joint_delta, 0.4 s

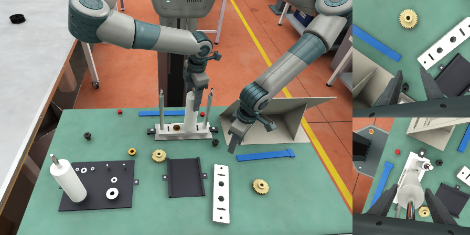R joints 87 11 -110 114 -102 72 0, 445 25 960, -1 0 -100, 97 26 -1, 71. L joints 90 26 -126 90 -89 54 -71, 624 177 888, 0 0 -100, 72 -69 0, 46. Torso joints 847. Base. Camera 1111 -111 1602, -67 7 -74, 7 100 4

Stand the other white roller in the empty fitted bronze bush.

R536507530521545521500500 L491486510466515506620500 B500500500
